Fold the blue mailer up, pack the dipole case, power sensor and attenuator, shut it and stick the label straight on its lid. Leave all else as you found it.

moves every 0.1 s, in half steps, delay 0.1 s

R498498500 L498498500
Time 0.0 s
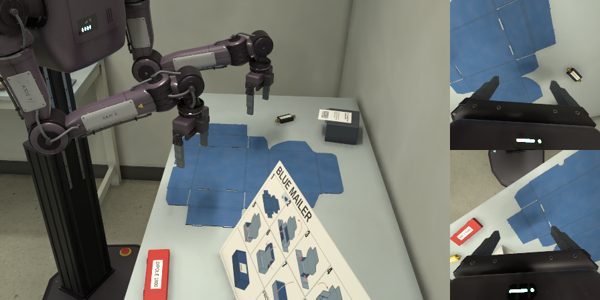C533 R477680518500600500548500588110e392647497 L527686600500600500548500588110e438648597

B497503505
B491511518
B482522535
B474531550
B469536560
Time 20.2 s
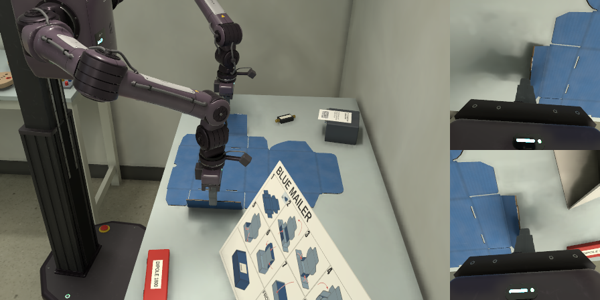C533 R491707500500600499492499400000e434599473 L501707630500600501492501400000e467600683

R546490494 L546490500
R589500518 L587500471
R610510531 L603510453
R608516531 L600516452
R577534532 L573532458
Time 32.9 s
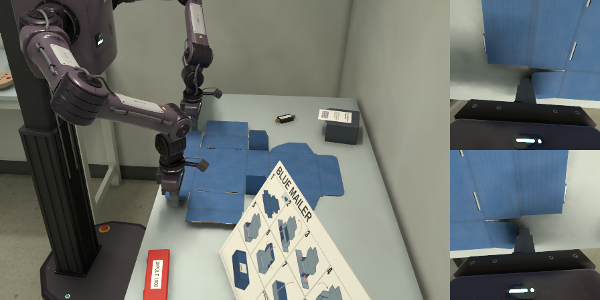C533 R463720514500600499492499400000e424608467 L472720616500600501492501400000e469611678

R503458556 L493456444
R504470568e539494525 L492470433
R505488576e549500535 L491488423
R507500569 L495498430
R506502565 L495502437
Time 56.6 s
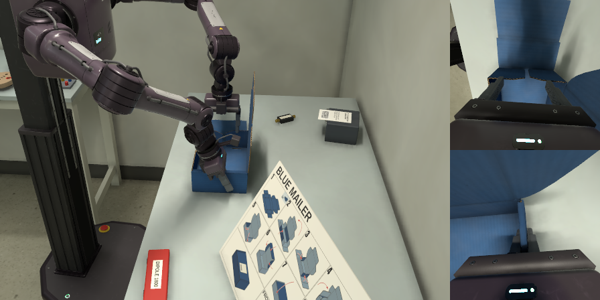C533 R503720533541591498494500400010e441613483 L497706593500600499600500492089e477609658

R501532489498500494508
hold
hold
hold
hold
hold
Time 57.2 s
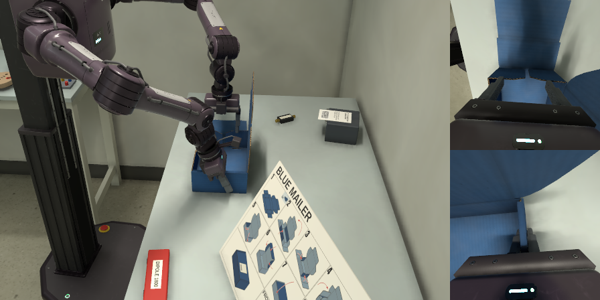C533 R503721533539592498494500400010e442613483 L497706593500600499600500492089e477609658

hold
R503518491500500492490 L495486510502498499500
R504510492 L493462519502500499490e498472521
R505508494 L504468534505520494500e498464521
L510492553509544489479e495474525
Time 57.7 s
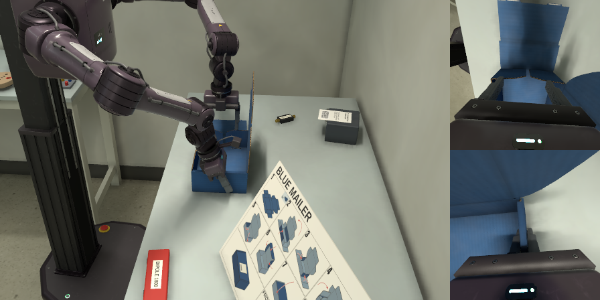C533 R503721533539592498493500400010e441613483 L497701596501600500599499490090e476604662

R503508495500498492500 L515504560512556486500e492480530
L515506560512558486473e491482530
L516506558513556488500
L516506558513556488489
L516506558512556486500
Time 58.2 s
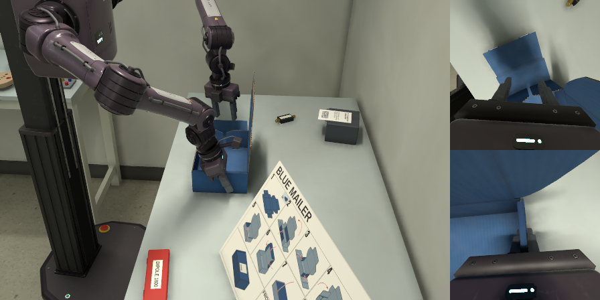C533 R503721533539592498493501400009e441613483 L501702613516598507580492441050e473599672

L516506558512556486490
L516506558512556486500
L517506555510558486489
L517506553511558488500e460502561
L515506554512556486489e449512564
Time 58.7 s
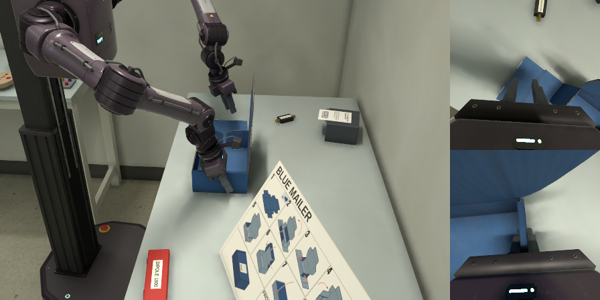C533 R503721533539592498494501400009e441613482 L506704629532595505536492407025e464597687

L515506554512556486500e440520569
L514506552513554488500e440516556
L508504533508534491500
hold
hold
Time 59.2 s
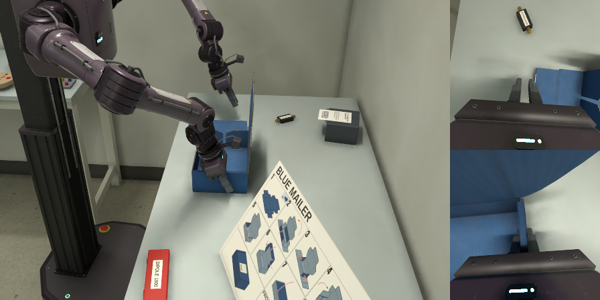C533 R503721533539592498494500400009e441613482 L510706641542591497494500400014e452600700

hold
hold
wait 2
L499500496
hold
hold
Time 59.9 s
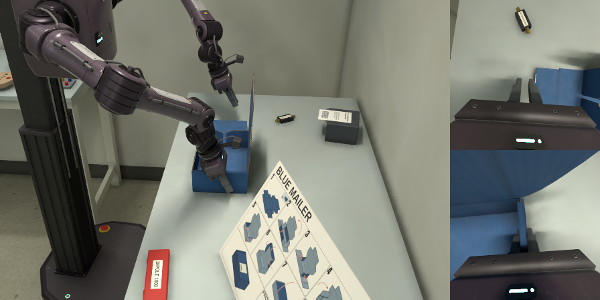C533 R503721533539592498494500400009e441613483 L510706641542591497494500400014e452600700

hold
L499530496
L500562494
L501572491e519544479
L499562490
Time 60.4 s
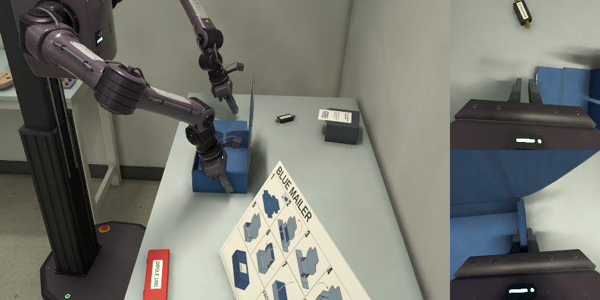C533 R503721533539592498494500400009e441613482 L510717640542591498494500400014e456606696

L498520480
L498474467499502498521
L497452463496502499500
L496450459490504501540
L496464453480510502540
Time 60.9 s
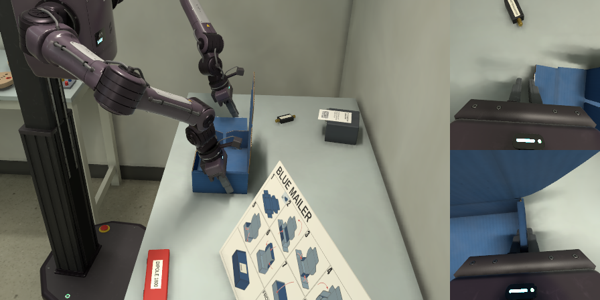C533 R503721532539592497494500400009e441613482 L510712634543590495494497400028e456606696

L496480440470516503530
L499482435470516503500
L501470435473514502500
L499468435482510502500
L497474436492504500500e527492479
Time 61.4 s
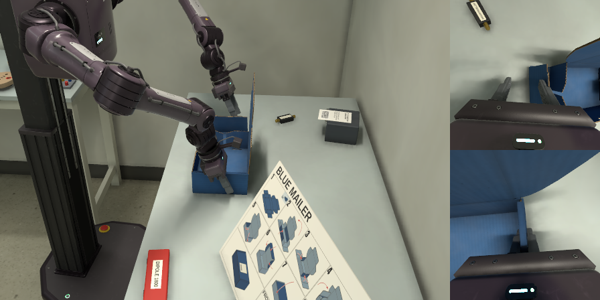C533 R503721532539592497494500400009e441613482 L510705617538587468482473405058e454606698

L496482432
L496492432
L496500434
L495506437
L490512442
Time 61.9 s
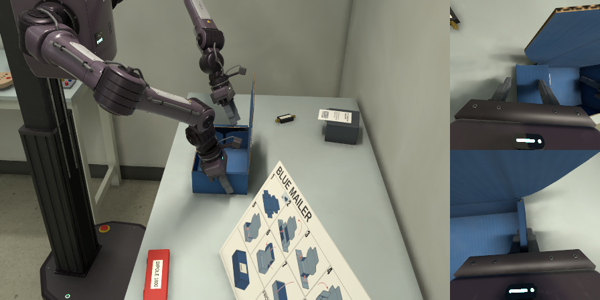C533 R503721532539592497494500400009e441613482 L509703599538586467482472406058e464607686

L484514448500500500497
L484514455
L487510460
L493504477
L496502493
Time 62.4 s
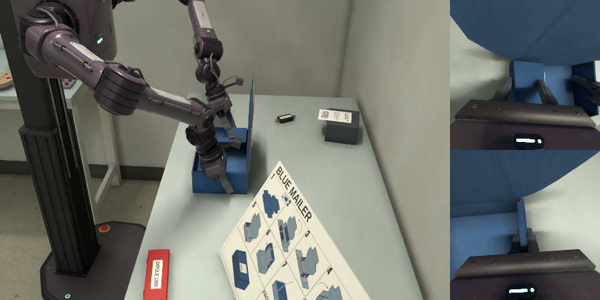C533 R503721532539592498495500400009e441612482 L506706588538586467482472406056e469611678

L497502499
hold
hold
hold
L497510499506496500497
L497516499515492500500e520502458
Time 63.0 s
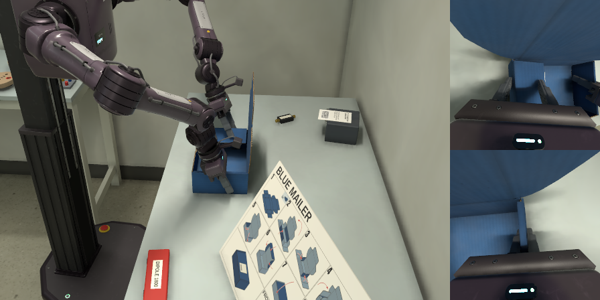C533 R503721532539592498495500400009e441612482 L506706588539587470483474405055e470611676

L497520497518492498494
L499520498517492501489
L500522500517492501500
L499522496515492500490
L499522498513494500500
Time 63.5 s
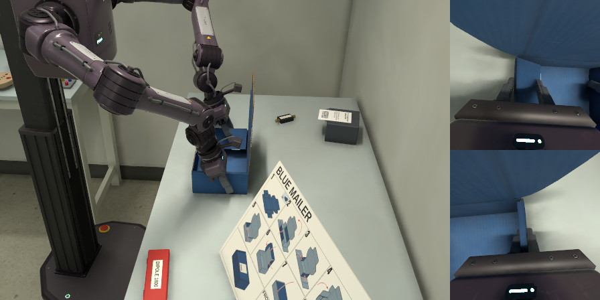C533 R503721532539592497494500400009e441612482 L507711589542590489491492401038e475613664

L498524494509494501495
L499524496509494501500
L497522497506496500493
L497520499
L497520499498500501490
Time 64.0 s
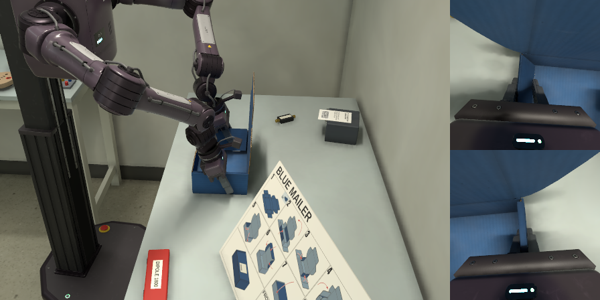C533 R503721532539592497494500400009e441612482 L507715590543590498495500400029e476616657

L498518507498500501490
L499514509499500503490
L498514513501500502490
L498512515500500500492
L498510513500500500493
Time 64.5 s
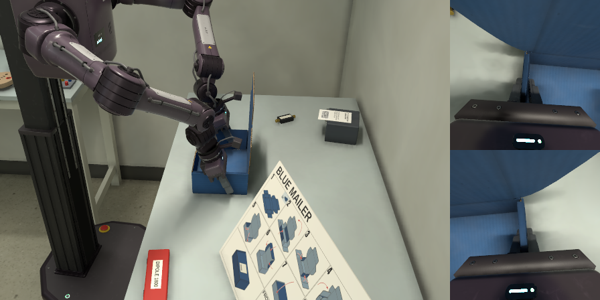C533 R503721532539592498494500400009e441613482 L507717592543590497495500400010e475616660

L497508509501498502495
L499508509501498502495
hold
hold
L499512509501500502508
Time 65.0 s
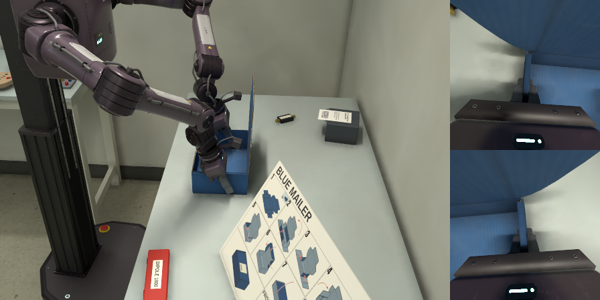C533 R503721532539592498494500400009e441613482 L507717593543590498495500400008e475616660

L499518509
L499522509
L499528509
L499532509
L499528509501498502508
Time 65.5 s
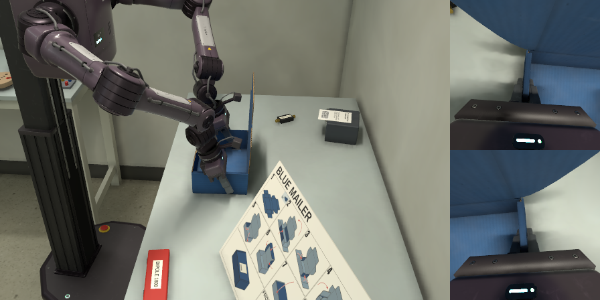C533 R503721532539592498494500400009e441613482 L507719593543590498495500400009e475617660

L498528507
L500530508
L500532508
L502534508501500496508
hold
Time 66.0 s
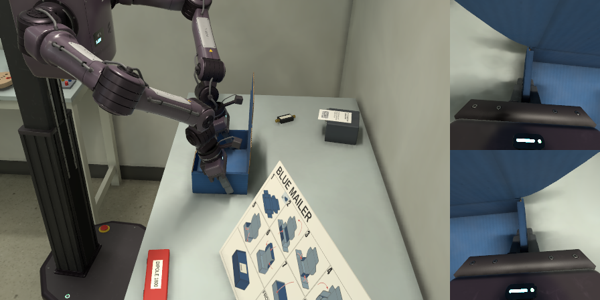C533 R503721532539592498494500400009e441613483 L506721593539592498496500400010e475618659

hold
hold
L504528507
hold
L504524507499502490490
R506502505500498492500 L506512505
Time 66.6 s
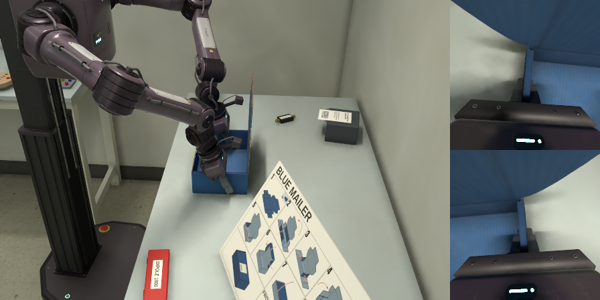C533 R503721532539592498494500400009e441613483 L506721593538592498496500400010e475618659

R504498499500500492500 L507498496499504490500
R492496480500510492500 L516496472499514490500
R475498460500522494500 L525498446500526492500
R467500454501524496500 L524500436498530494500e510490457
R465500454501524496500 L521500433498530494500
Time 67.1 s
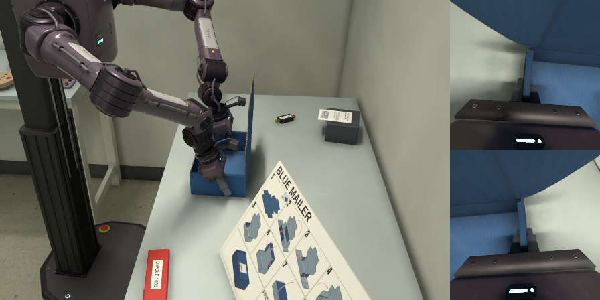C533 R500720526540591493483500402009e437612478 L510721586539592494484500401009e476616653

R465502456501524496500 L521500433498530494500
R467502460501524497500e481500485 L522500435496530495500
R467502462499526498500 L521502433496528495500
R468502464499526498500 L519502433496528495500
R468506464499524496500 L517504434496526495500
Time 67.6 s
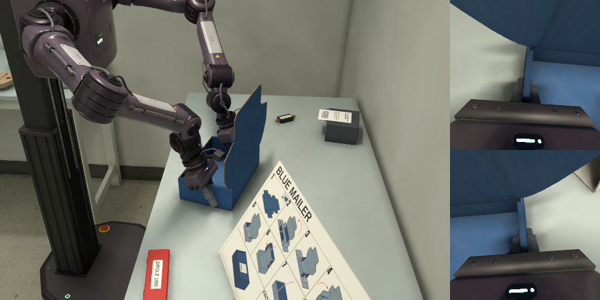C533 R491720513537591482458500409009e430612472 L516721569536592484458501409009e477616641

R471510467499522496500 L514508439496524495500
R483510480499514496500 L509508462494514495500
R496508493 L503506484
hold
hold
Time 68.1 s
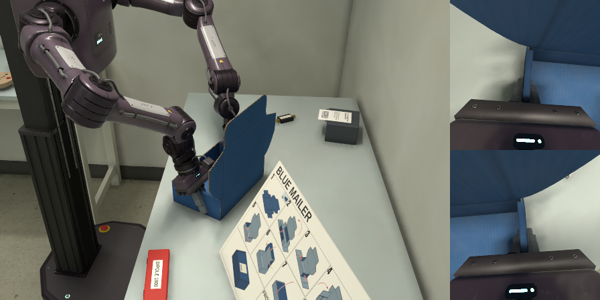C533 R486721508533592479446500416009e428613470 L518721560533592479446500416009e477616635

R502504499496500495511 L503504495493500492511
R504504499496500495527 L505502494494500494527
R506504498
hold
R504504499 L504504499496500493500
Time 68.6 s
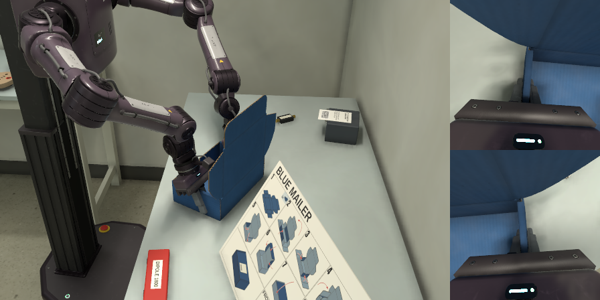C533 R486720508534592478446500416023e428613470 L519720559533592478446500416025e477616635

hold
L503506501
R498498501 L499498503
R482458510 L483460514
R465412521 L466414525
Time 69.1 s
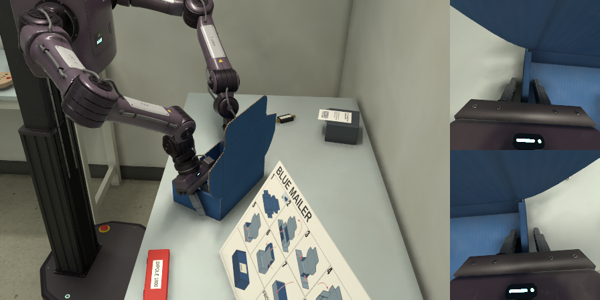C533 R486719508534591478446500416036e427612469 L518719559534591478446500416036e478614638

R460382527e489456485 L462384533495500497500e510432564
R465378523e497450490 L465380534492500500500
R481378514e500446494 L476384539485500507500
R495378504e503422501 L489390545478500509500
R500376500e499396504 L494408569474500510500
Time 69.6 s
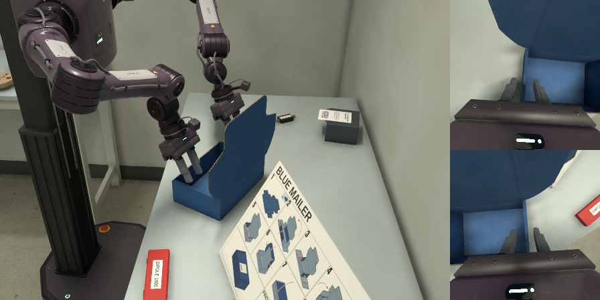C533 R478688513536591478446501416036e424596466 L510689568533589469446491416036e477597661

R499374503e490384509 L489428593474500512500
R497374503e480384517 L487438607474502510500
R496374501e467386521 L486444609474502510500
R496374501e455390524 L487446607474500510500
R497382499e450400528 L487446605476500510500
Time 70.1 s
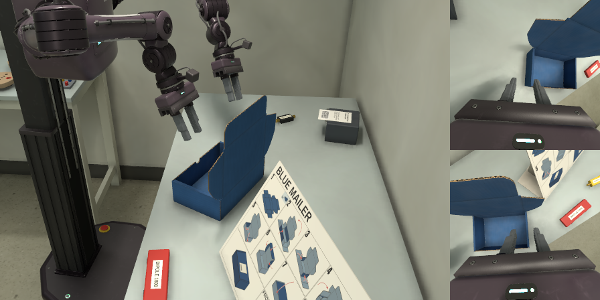C533 R478654513536590477446500416036e416565470 L507671594524582448448466422036e455595698

R497416499e463436522 L488446604476502510500
R497454499e482474510 L488446604476502510500
R499482498 L489446606476500510500
L489446606476500510500
L489446606474502510500
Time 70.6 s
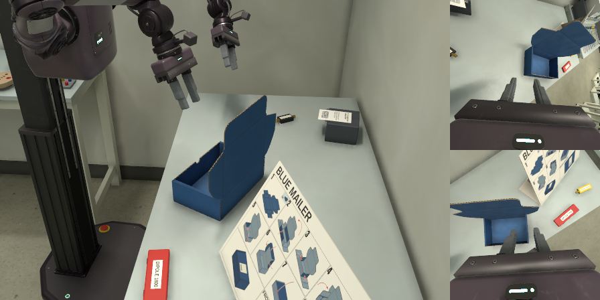C533 R478638513535591477446500416036e410557473 L504656623517569430452444433036e426597714

L487448600476502512500
L490458576483502507500
L493472546489500505500
L497486518495500504500
L499496503
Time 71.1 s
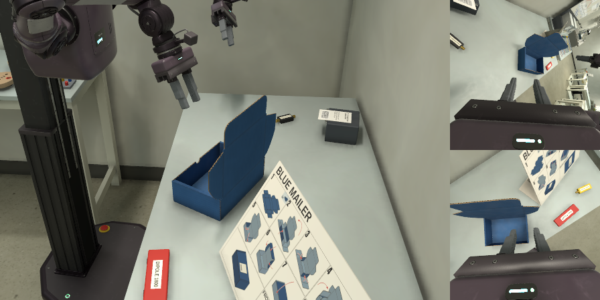C533 R478638514535591477446500416036e410557473 L502645644512558419456430444036e417599716

hold
hold
hold
hold
R495500497 L497498499
R494500495
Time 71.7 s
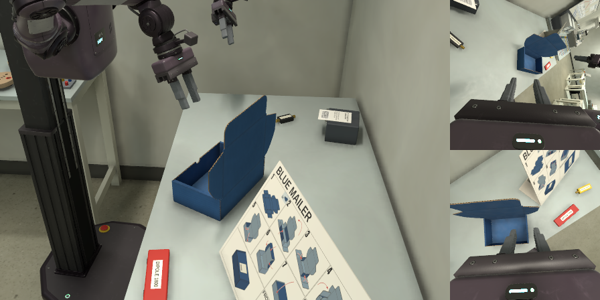C533 R478638513535591477446500416036e410557473 L502645644512558419456430444036e417599716

hold
hold
hold
hold
B506495491
B517485476
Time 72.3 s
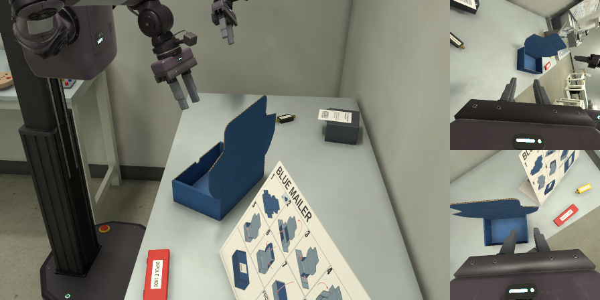C533 R478638513535591477446500416036e409557472 L503645644512558419455430444036e419599715

B528475460
B535469449
B537467445
B534469450
B526476461
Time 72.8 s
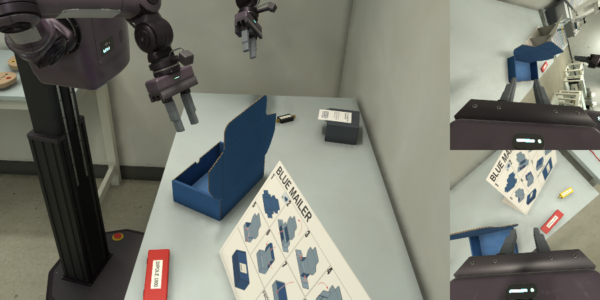C533 R478639477530591472432500427036e401557448 L525645601497558419447430452036e456599685

B515486477
hold
hold
hold
hold
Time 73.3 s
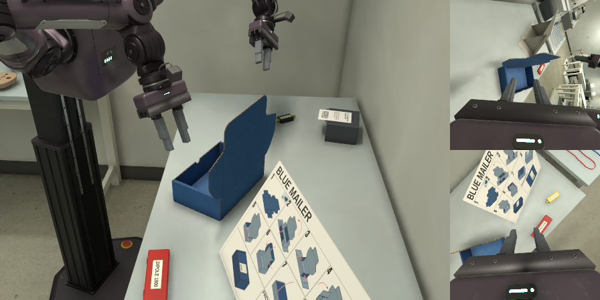C533 R473638468530590469428500430036e399557444 L528644590493557418444430456036e462599679

hold
hold
hold
hold
hold
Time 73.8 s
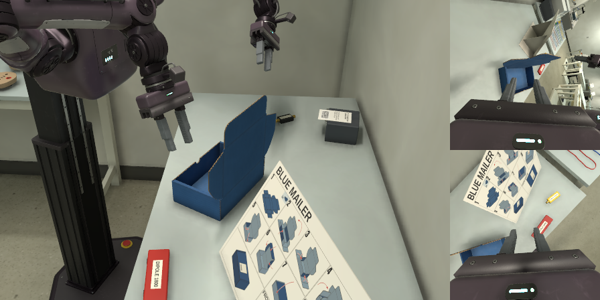C533 R475639466529591470428500431036e399557444 L529645588493558419444430455036e462599678

hold
R485544483509516504509
R470590469518532508518
R464606463521536508500
R464604466521536508527e499548475
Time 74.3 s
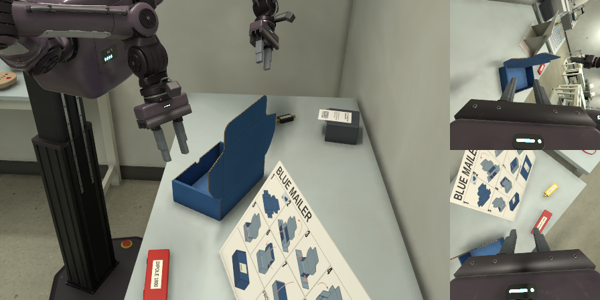C533 R471651463521594474418502443036e399565439 L529645589493558419444430456036e463599678

R464602470520536507500e497550479
R465598472518536508522e490572471
R465600472521536508500e483586471
R466602469521536508500e480584477
R466600467521538508500e479576484
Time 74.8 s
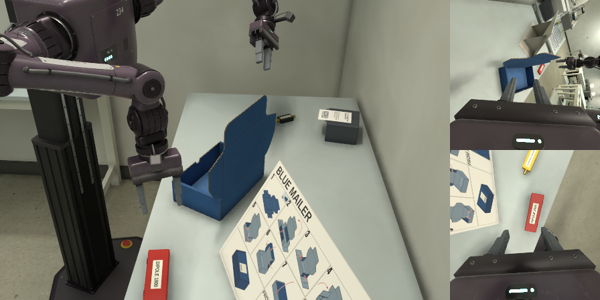C533 R462680455506599489403503475068e396585432 L529645589493558419444430456036e462599678

R468592470521536508500e489562493
R477562481512522505500e494540497
R489528493e494520497
R496506500
R497500502500500500500
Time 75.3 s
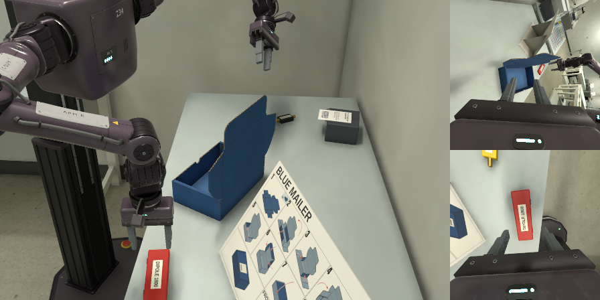C533 R456697449500600500400500496068e392595431 L529644589493558419444430456036e462598678

hold
hold
hold
hold
R502534499
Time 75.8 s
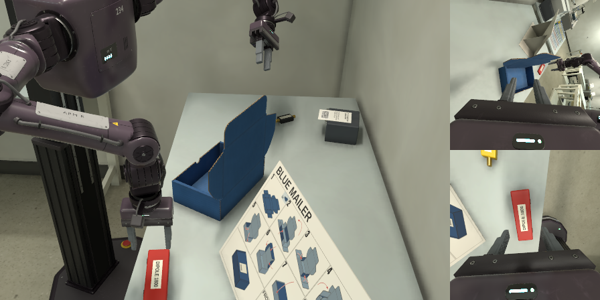C533 R456697449500600500400500496068e393595431 L529645589493558419444430456036e462598678

R505568497500498500500
R504576495e530534503
R504570495500498500500
R501562497
R497552499
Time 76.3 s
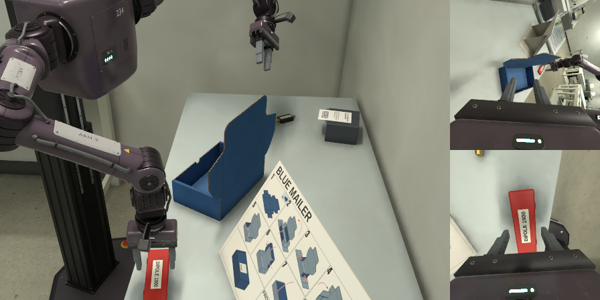C533 R458716448499600500400499495068e401602432 L529645589493558419444430455036e462599678

R496538500
R498526501
hold
R498502501
hold
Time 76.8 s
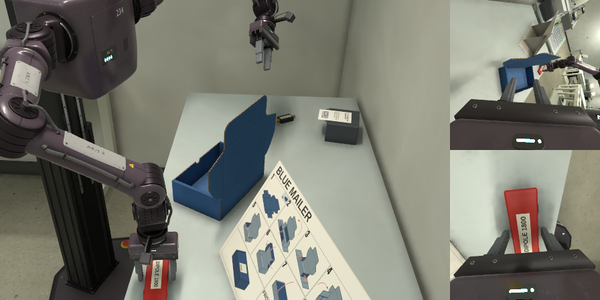C533 R458723449499600500400499495068e403605432 L529645589493558419444430456036e462599678

R497500499499500498460
R497500499499500498460
R497498499500500500460
hold
hold
R498500501500500500460
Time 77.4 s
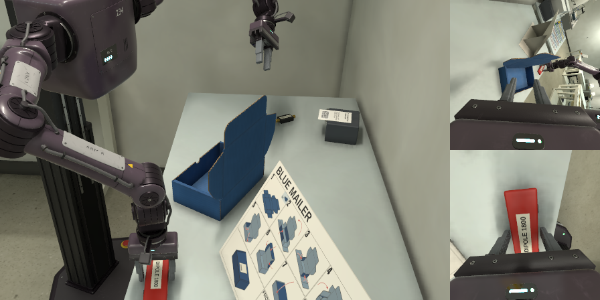C533 R458723448500600500400500495055e403605432 L529645589493558419444430456036e462599678

R498500501500500500490
R498500501500500500490
R498500501500500500490
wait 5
R497458499
R498416504
R497402518500504500500
